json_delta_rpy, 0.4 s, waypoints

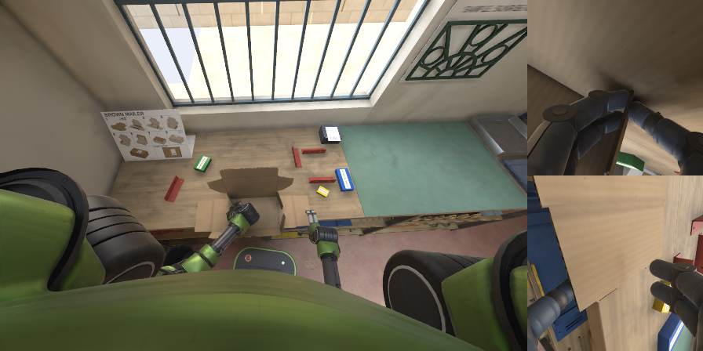R 350 -199 27, 73 13 -67, 66 13 74, 64, tips 0 -41 146, 12 39 146, -12 40 147. L 374 191 23, 59 18 -79, -60 76 -26, 0, tips 0 19 142, 12 5 142, -12 3 144. Base. Camera 91 7 949, 47 6 -88, 12 -99 0

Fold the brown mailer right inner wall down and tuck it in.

{"right": {"position": {"x": 11.6, "y": 6.0, "z": 46.5}, "rotation": {"roll": 1.6, "pitch": 0.2, "yaw": -1.2}, "thumb": {"thumb_x": 0.0, "thumb_y": 0.3, "thumb_z": 0.0}, "index": {"index_x": 0.0, "index_y": 0.1, "index_z": -0.1}, "middle": {"middle_x": 0.0, "middle_y": 0.4, "middle_z": 0.0}}, "left": {"position": {"x": -1.4, "y": 0.0, "z": -14.1}, "rotation": {"roll": -0.4, "pitch": 0.5, "yaw": -0.2}, "thumb": {"thumb_x": 0.0, "thumb_y": -9.6, "thumb_z": -2.5}, "index": {"index_x": 0.0, "index_y": 6.5, "index_z": -1.8}, "middle": {"middle_x": 0.0, "middle_y": 9.5, "middle_z": -5.4}}, "base": {"forward": 0.0, "left": -0.1, "turn_left": 0.0}}
